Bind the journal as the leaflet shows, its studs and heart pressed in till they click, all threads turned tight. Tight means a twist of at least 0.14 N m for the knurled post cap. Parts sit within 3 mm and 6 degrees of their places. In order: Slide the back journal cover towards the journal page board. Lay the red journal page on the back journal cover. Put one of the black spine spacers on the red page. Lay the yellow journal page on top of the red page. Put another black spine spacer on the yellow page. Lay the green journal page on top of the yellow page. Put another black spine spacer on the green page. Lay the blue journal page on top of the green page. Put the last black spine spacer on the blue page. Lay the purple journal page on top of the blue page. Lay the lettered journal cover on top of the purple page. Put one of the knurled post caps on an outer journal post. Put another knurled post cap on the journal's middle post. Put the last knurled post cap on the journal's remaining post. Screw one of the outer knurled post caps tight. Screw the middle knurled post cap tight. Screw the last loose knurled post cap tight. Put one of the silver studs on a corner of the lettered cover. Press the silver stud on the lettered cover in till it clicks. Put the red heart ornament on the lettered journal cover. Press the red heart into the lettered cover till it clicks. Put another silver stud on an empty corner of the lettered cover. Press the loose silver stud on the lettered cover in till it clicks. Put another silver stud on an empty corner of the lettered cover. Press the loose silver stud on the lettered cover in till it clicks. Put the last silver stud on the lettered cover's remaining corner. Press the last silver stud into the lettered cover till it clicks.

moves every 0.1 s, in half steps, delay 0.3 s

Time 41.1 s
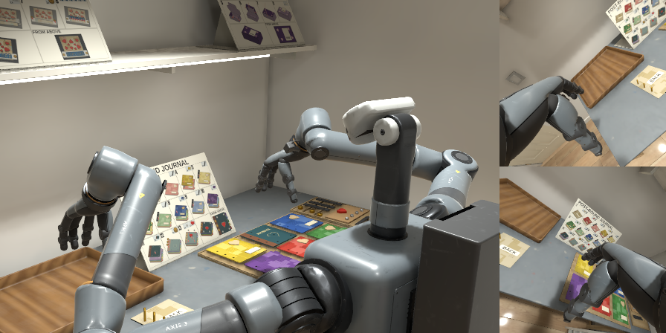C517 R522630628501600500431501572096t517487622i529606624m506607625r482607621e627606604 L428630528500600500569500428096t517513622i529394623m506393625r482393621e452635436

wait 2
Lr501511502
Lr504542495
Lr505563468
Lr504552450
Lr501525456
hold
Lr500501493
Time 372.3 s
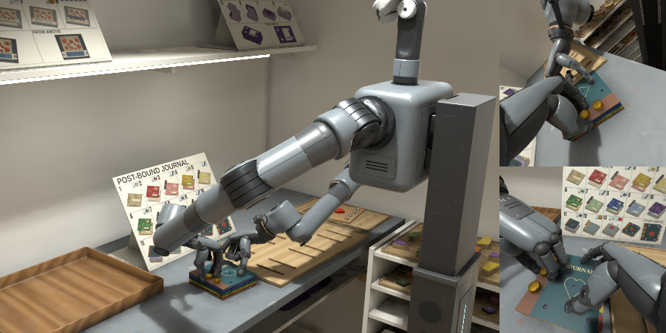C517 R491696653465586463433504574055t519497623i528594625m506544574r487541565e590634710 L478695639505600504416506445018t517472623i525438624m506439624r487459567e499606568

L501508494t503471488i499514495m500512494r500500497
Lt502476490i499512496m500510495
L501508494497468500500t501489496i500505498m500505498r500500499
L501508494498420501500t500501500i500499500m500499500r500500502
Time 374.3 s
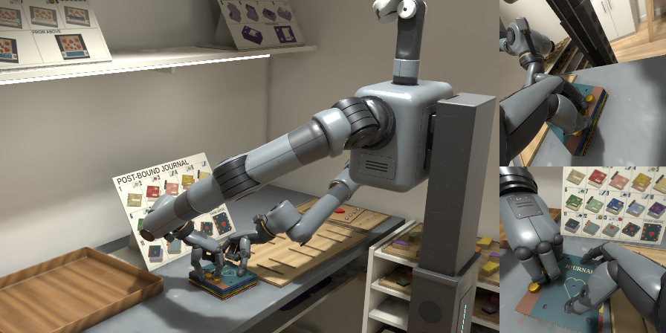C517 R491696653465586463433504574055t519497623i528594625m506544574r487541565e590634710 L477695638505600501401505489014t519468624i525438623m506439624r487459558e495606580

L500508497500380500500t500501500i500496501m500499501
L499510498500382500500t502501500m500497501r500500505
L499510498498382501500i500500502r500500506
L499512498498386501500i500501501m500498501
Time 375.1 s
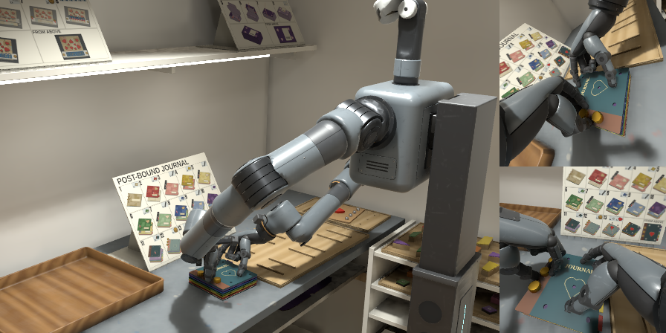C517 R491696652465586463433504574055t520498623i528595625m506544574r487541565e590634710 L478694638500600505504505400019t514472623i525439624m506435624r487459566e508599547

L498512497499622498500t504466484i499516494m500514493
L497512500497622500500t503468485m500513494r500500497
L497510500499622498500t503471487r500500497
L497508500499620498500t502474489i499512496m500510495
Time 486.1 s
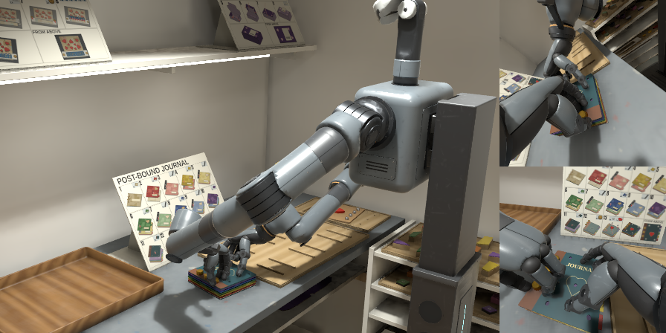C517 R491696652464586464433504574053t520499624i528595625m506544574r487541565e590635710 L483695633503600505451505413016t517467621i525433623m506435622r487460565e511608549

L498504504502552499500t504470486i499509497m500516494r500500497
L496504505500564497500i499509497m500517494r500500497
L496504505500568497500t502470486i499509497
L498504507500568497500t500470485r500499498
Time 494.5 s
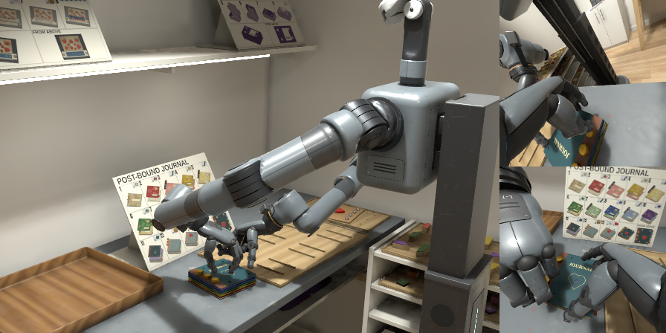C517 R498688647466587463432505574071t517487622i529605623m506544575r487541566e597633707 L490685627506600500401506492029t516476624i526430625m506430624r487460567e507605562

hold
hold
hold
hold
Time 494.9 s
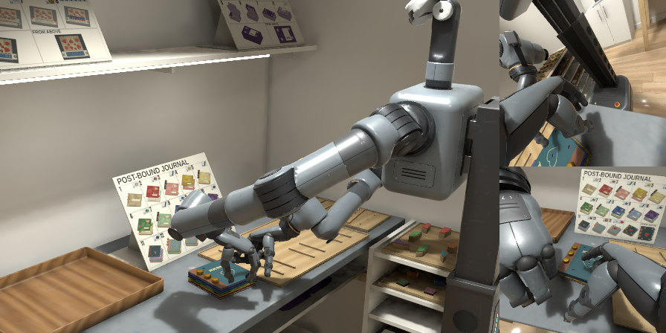C517 R505687634468587462429504570071t517487622i529605623m506544575r487541566e600633701 L498684614505600501401505486029t517476624i526430625m506430624r487460567e518605551

hold
hold
hold
hold
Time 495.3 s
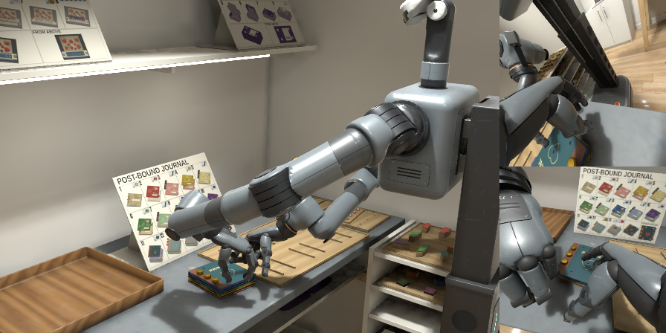C517 R506687635467587462429504570071t517487622i529605623m506544575r487541566e600633701 L498684615505600501401505487029t517476624i526430625m506430624r487460567e517605552

B500500500
hold
R504500505
R508500514502502499500t500502501i500499501
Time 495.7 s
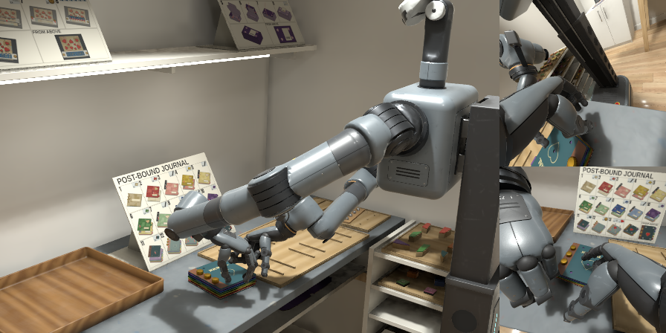C517 R505687635468587462429504570071t517487622i529605623m506544575r487541566e600633701 L497685615505600501401505487029t517476624i526430625m506430624r487460567e517605552

R517500530500504497500t500513502i499489502
R529500545502506496500t500517500i498483500
R542500566504508495500t501515497e538494547
R552500579505510494500t500511491i499490492e545488556
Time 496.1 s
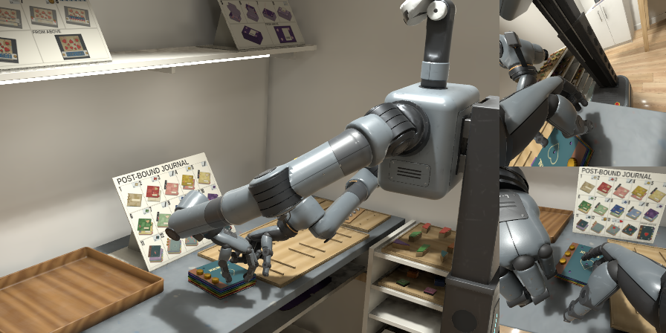C517 R506687637468587463430504571070t517488622i529605624m506544575r487541566e602633703 L498684615505600501401505487029t517476624i526430625m506430624r487460567e517605552

R555502586505510494500t500512486i499490486e552486556
R555502589505510494500t500511488i499489486e558484554
R554500587504510492500t500511492i499490491e559480551
R554500587504510492500t500510497i499490497e556476548
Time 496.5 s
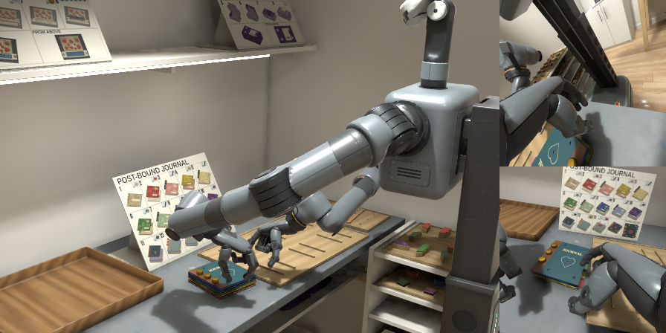C517 R516687652469589467435505576040t517508618i527585620m506544575r487541566e612631714 L498684615505600501401505487029t517476624i526430625m506430624r487460567e517605552

R556500588507512492500t500505499i500495500e558472544
R556500588507512492500t500503500i499495500e559468541
R556502588504510492500i499495500e557464539
R555502589504510492500e558460537
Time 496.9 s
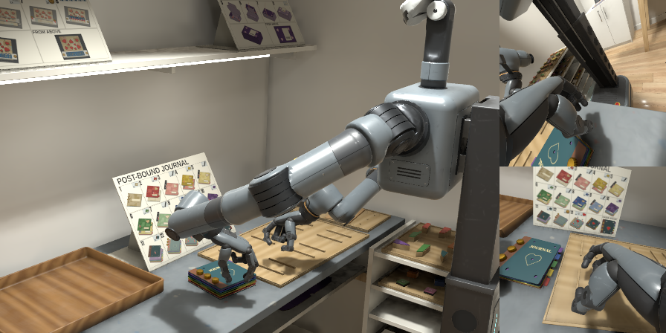C517 R526687669471591472440506580022t517520608i526573609m506544575r487541566e622628723 L498684615505600501401505487029t517476624i526430625m506430624r487460567e517605552

R555502589507512492500t500502500e557458532
R555500589507512492500t500503500e555456529
R555500586504510492500t500501499i500498499e553452527
R555500586504510492500t501505498i500495498m500500498r500500498e550450523
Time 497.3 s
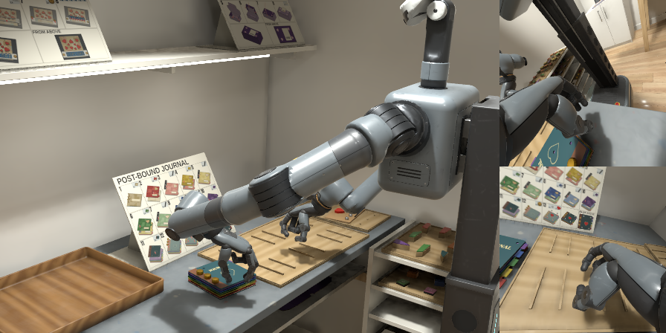C517 R540688691474594478448506585015t517523608i526566609m506544575r487541566e638617733 L498684615505600501401505487029t517476624i526430625m506430624r487460567e517605552

R555502589505510494500t500500499i500499500m500500501r500499500e546448518
R555502589505510494500t500503499i500498499m500500499r500500499e545448513
R555502589506512491500t499500501i500504501m500500501r500500501e541448511
R556500588506512491500i500503501r500500501e537448509
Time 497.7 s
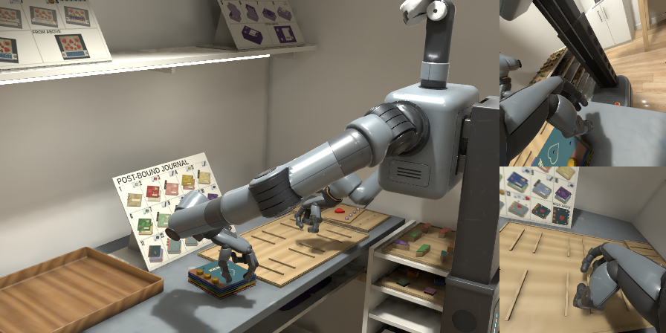C517 R552688711478596484456505589010t518527607i525562608m506544574r487541565e649606738 L498684615505600501401505487029t517476624i526430625m506430624r487460567e517605552

R555500589505512494500t500499501e533448507
R556502588505510494500e528450504
R555502589507510492500
R555500589504512492500
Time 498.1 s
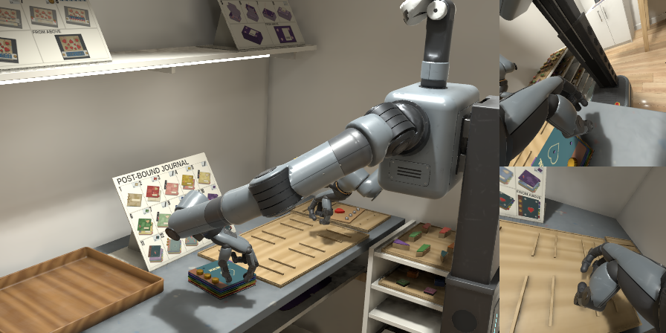C517 R565688730482598489463504593010t517528607i526565609m506544575r487540566e657595740 L498684615505600501401505487029t517476624i526430625m506430624r487460567e517605552

R555500589504512492500
R556502588507510492500
R555502589507510492500
R556500591505512494500
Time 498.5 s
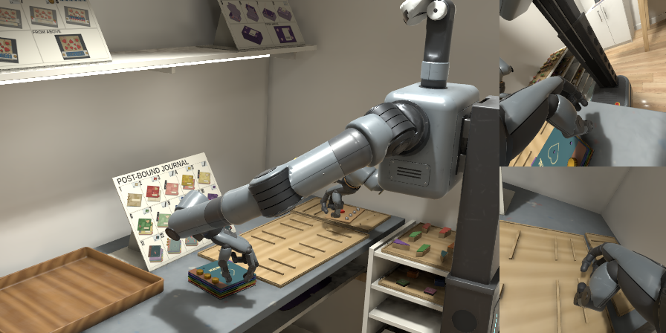C517 R577688750487599494472502596011t517527607i526566609m506544575r487540567e663585740 L498684615505600501401505487029t517476624i526430625m506430624r487460567e517605552

R556500588505512494500
R556502588504510492500e503480500
R552502586504510492500e497484502
R551502587505510494500
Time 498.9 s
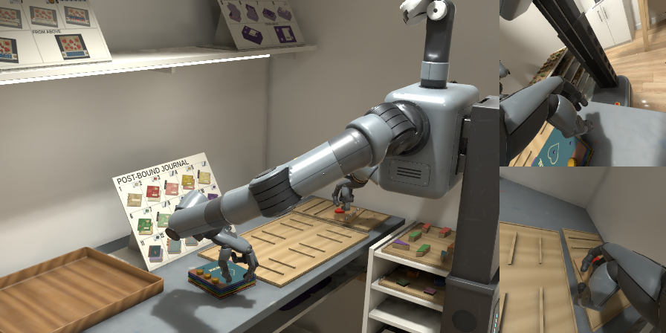C517 R589688769492600498479500598011t517527607i526566609m506544575r487540567e666580739 L498684615505600501401505487029t517476624i526430625m506430624r487460567e517605552

R547506575505510494500
R537514559504508495500
R525518539503506498500
R513520520503502498500
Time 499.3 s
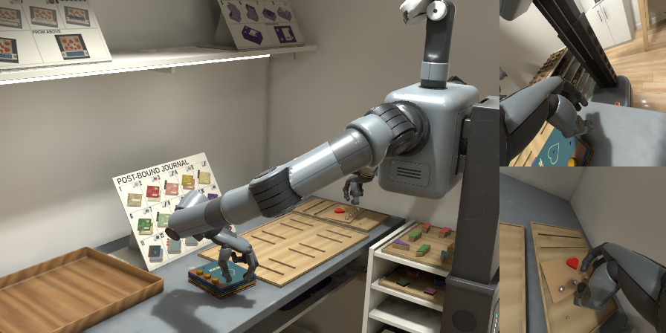C517 R601689788497600502487498599011t517527607i526566609m506544575r487540567e666578740 L498684615505600501401505487029t517476624i526430625m506430624r487460567e517605552

R506518508
R501512502
R500506500
hold
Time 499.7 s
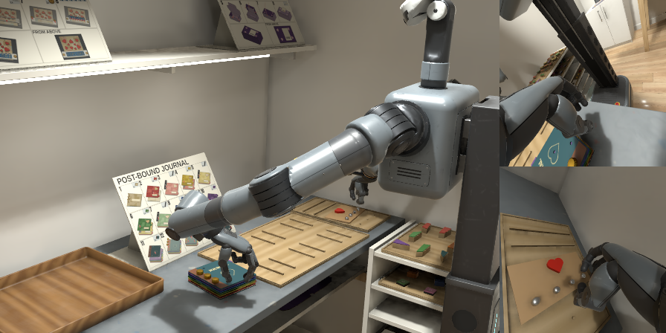C517 R606693795499600504490496599011t517527607i526566609m506544575r487540567e665582740 L498684615505600501401505487029t517476624i526430625m506430624r487460567e517605552

hold
hold
hold
R500506500
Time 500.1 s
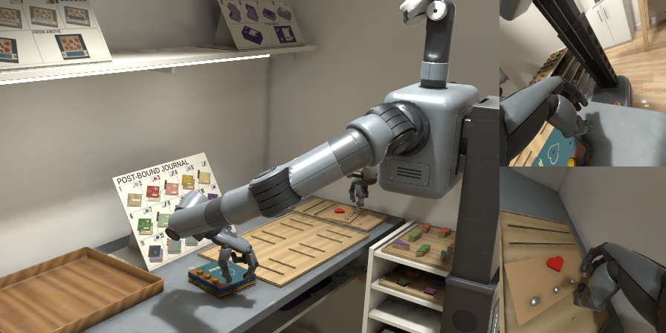C517 R606694796500600504490496599011t517527607i526566609m506544575r487540567e665582740 L498684615505600501401505487029t517476624i526430625m506430624r487460567e517605552

R500514503
R500524507
R500532510
R500532507
R501528504
R500522503500502500500
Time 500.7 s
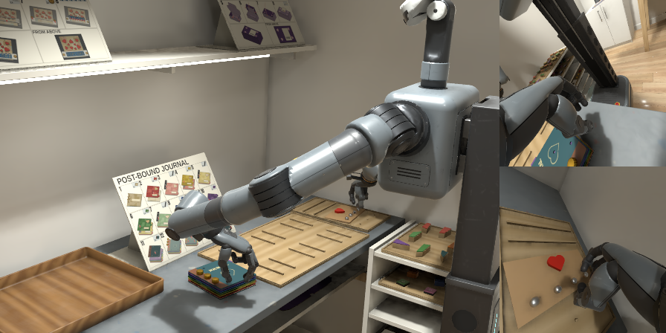C517 R606698797500600504490496599011t517527607i526566609m506544575r487540567e663587740 L498684615505600501401505487029t517476624i526430625m506430624r487460567e517605552

R498516501
R500510500
R500508500
R500508500
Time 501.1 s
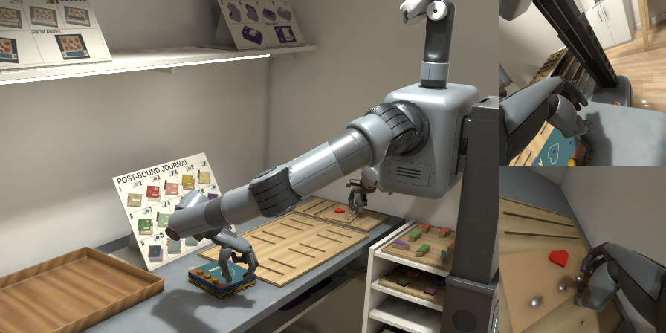C517 R606704798500600504490496599011t517527607i526566609m506544575r487540567e662592739 L498684615505600501401505487029t517476624i526430625m506430624r487460567e517605552

hold
Rt500502501i500497500
Rt500504501i500495500
hold
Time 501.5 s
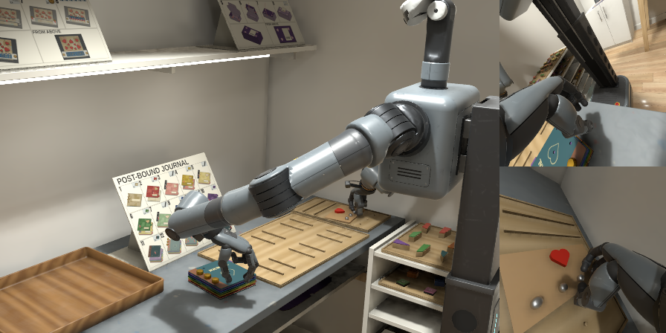C517 R606704798500600504490496599010t517527607i526566609m506544575r487540567e662592739 L498684615505600501401505487029t517476624i526430625m506430624r487460567e517605552

Ri499495500
Ri499495500
Rt500502501i499495500
Rt500502501i499495500
Rt500498501i500499500
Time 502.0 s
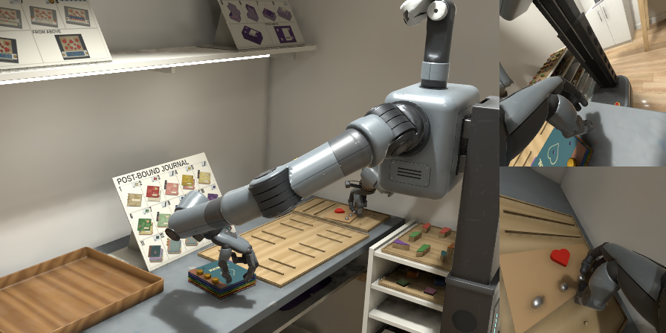C517 R606704797500600504490496599005t517530607i525560609m506544575r487540567e662592739 L498684615505600501401505487029t517476624i526430625m506430624r487460567e517605552

Rt501500500i500498499m500500499r500500499
Rt501502499i500497498m500500497r500500497
Ri500498498
Rt501504500i500497499m500500497r500500497
Rm500500497r500500497
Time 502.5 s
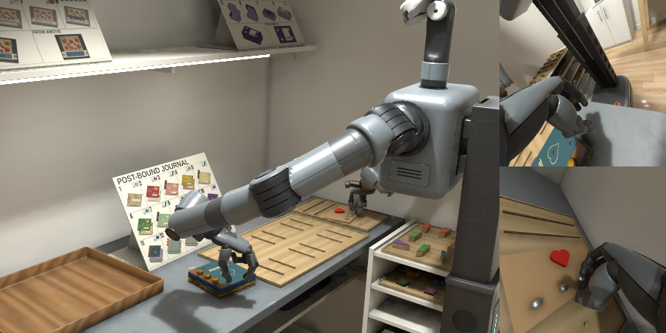C517 R605704798500600504491496599003t517530607i525556609m506544574r487540566e662592739 L498684615505600501401505487029t517476624i526430625m506430624r487460567e517605552

hold
Rt500503500m500500497r500500497
hold
Rm500500497r500501498
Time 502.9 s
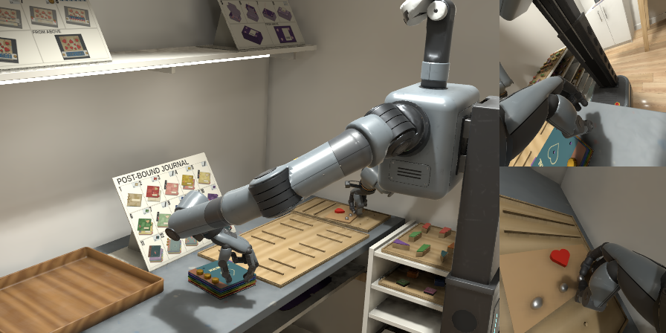C517 R605704798500600504490496599002t517531606i525556609m506544570r487540562e662592739 L498684615505600501401505487029t517476624i526430625m506430624r487460567e517605552

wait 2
Rm500501498r500501499 L495500504500496500500
R503502500 L489500506500492500500
R502492499 L480500507498486501500
R502480499 L471500512498478501500
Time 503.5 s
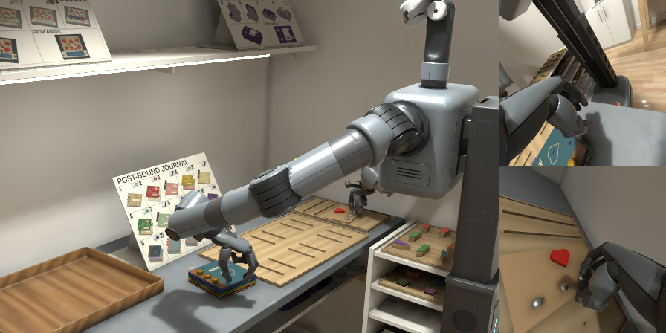C517 R605704798500600504491496599002t517531606i525556609m506544566r487541559e662592739 L498684615505600501401505487029t517476624i526430625m506430624r487460567e517605552

R499460498t501504499i500496498 L462502513498470501500
R496446495500498500500 L455502514500466503500
R487444482500496500500e505448504 L452502513500464503500
R477452467500496500500e502456503 L451502515500464503500
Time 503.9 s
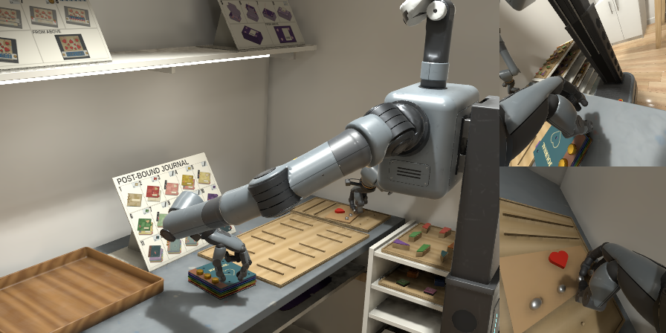C517 R606701798500600504491496599002t517532607i525556609m506545565r487542558e663590740 L493684617505600500404505473029t517476624i526430625m506430624r487460567e517605553

R463468448500494500500 L452502516500464503500
R452484431500490500500 L451502515500464503500
R442490421500488500500 L449500516500464503500
R438498412500486500500 L452502516500464503500
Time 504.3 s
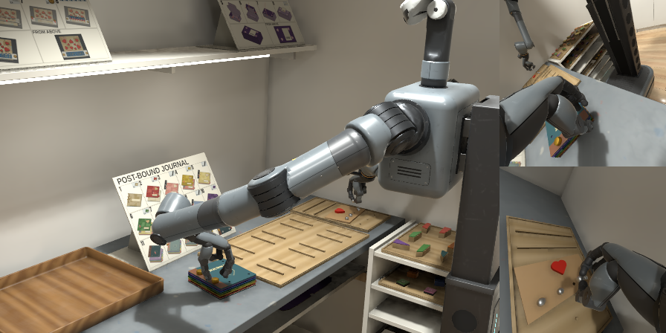C517 R601690791499600504487496599002t517532607i525556609m506545565r487542558e664580740 L481685621503600501416503446029t517476624i526430625m506430624r487460567e516607557

R437500410500486500500 L452502516500464503500
R437502410498488501500 L452502516500464503500
R438500412500488500500e476530505 L452502516500464503500
R438500412500488500500 L452502516500464503500
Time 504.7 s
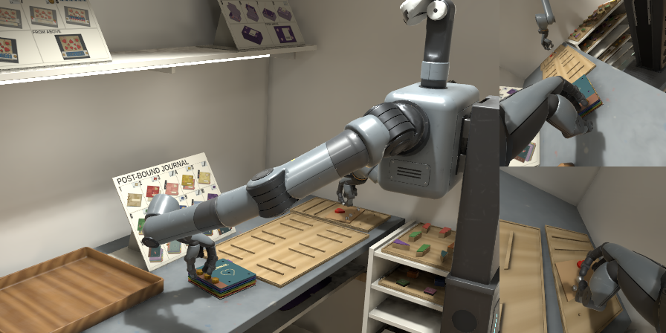C517 R590689775499600505479495598002t517532607i525556609m506545565r487542558e663581740 L472685624502600501431502428029t517476624i526430625m506430624r487460567e516608560

R438500412500488500500 L458502514498468501500
R438500412499488498500 L466500511498474501500
R438500412499486498500 L478500507500482503500
R438500412498486501500e453544498 L485500504500490503500
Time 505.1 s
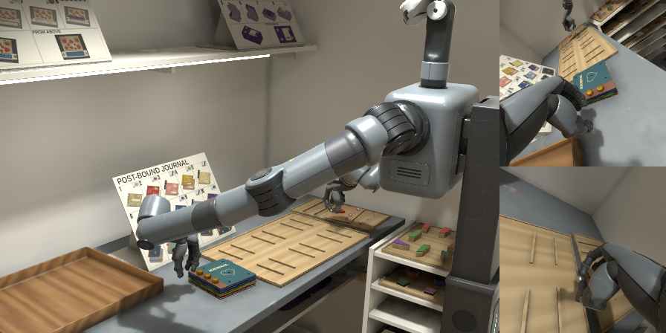C517 R574689753498600504469495595002t517532607i525556609m506545565r487542558e657591741 L460686628501600500455501411029t517476624i526430625m506430624r487460567e515609566

R438500412498488501500
R436498413500488500500
R438500412500488500500
R438500412500488500500e437546483
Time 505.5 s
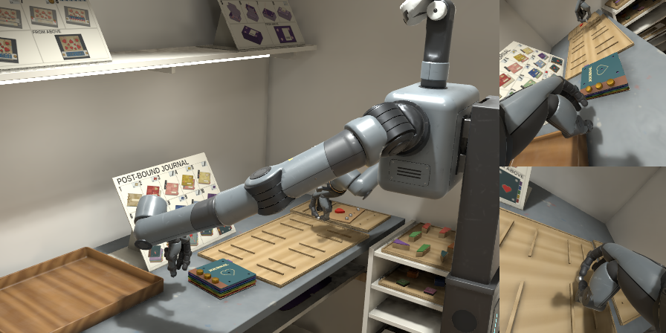C517 R560689734498600503460496592002t517532607i525556609m506545565r487542558e647602740 L457686629500600500463500407029t517476624i526430625m506430624r487460567e515609567

R438500412500486500500e431542479
R438500412500486500500e431540472 L500500500500498500500
R437500410498488501500e430540468
R438498412498488501500e429534463 L500500500500500500500
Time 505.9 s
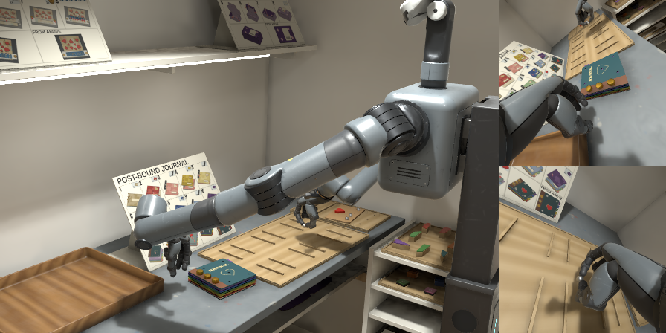C517 R547689715498600503451496587002t517532607i525556609m506545565r487542558e633613736 L457686629500600500463500407029t517476624i526430625m506430624r487460567e515609567

R439498413501486502500e429530459
R438500412501486502500e428526454
R438500412500488500500e427524450
R438498412500488500500e429518446
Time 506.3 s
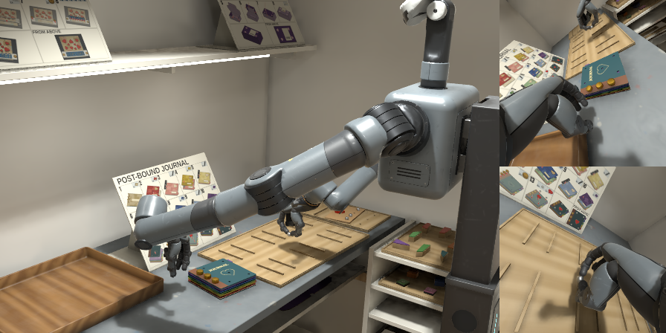C517 R533689695498600503443496582002t517532607i525556609m506545565r487542558e618620728 L457686629500600500464500407029t517476624i526430625m506430624r487460567e515609567

R438500412498488501500e431512442
R437500410498486501500e433508438
R438500412500486500500e435504434
R438498412500488500500e438500429
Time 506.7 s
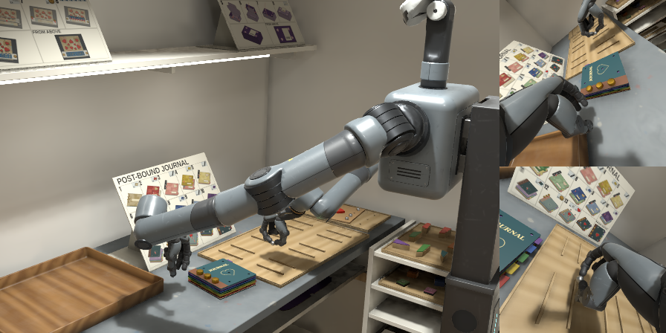C517 R520689676497600503436496577002t517532607i525556609m506545565r487542558e602624716 L457686629500600500464500407029t517476624i526430625m506430624r487460567e515609567

R438498412498488501500e443496425
R438500412498486501500e446492423
R442502416500486503500e452488423
R446504423498488501500t501505498i500496499e450478425
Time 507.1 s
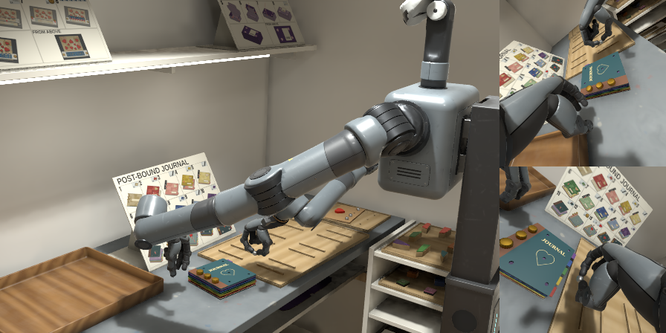C517 R506689656498600503429496570002t517532607i525556609m506545565r487542558e589624701 L457686629500600500464500407029t517476624i526430625m506430624r487460567e515609567

R457510437498492501500e459472436
R469518456498494501500e469474449
R482524476e482484466
R493524490500498500500e490492480
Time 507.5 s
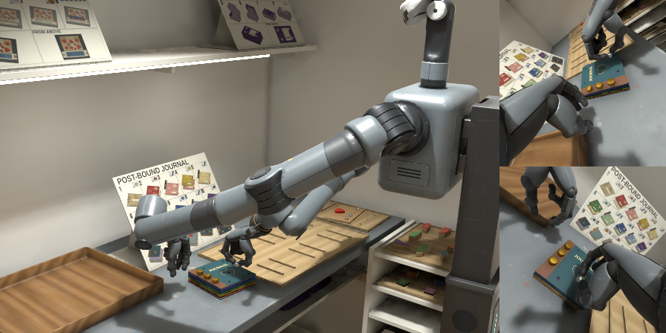C517 R494690640497600503423496564002t517532607i525555609m506545565r487542558e579620684 L457686629500600500464500407029t517476624i526430625m506430624r487460567e515609567

R499518498e494494492
R500510500e496494498
Re497496500
hold
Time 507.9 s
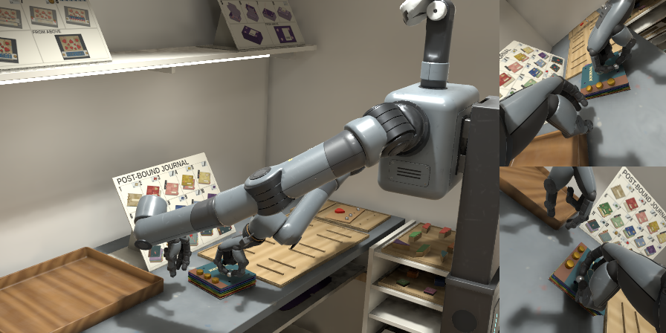C517 R492695636497600503422496563002t517532607i525555610m506545565r487542558e576617679 L457686629500600500464500407029t517476624i526430625m506430624r487460567e515609567

hold
R501500502
hold
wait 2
R500502500
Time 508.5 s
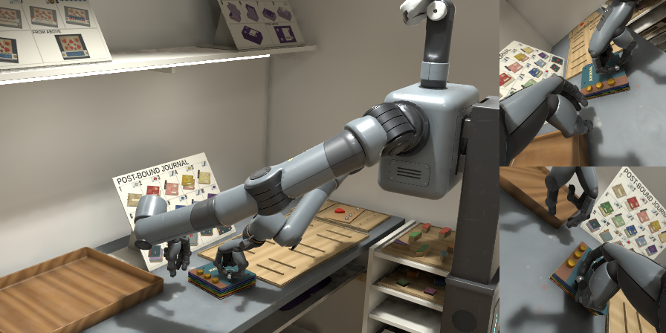C517 R492695636497600502422496563002t517532607i525555610m506545565r487542558e575617679 L457686629500600500464500407029t517476624i526430625m506430624r487460567e515609567

R501506502e496492501
R501508502e493490500
R500508503e494492499
R501508502e498496497
R501508502
R502508499
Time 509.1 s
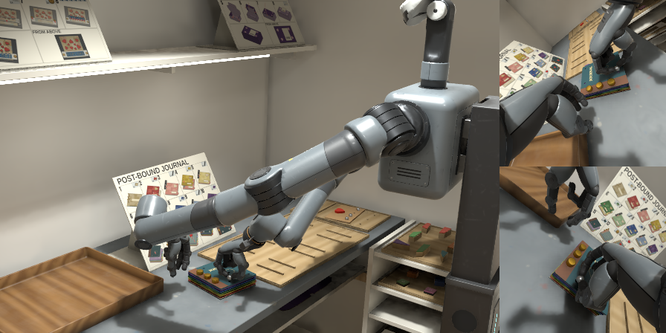C517 R492697637497600502422496563002t517532607i525555610m506545565r487542558e574615678 L457686629500600500464500407029t517476624i526430625m506430624r487460567e515609567

R502508499
hold
R500506500m500499501
Ri500496498
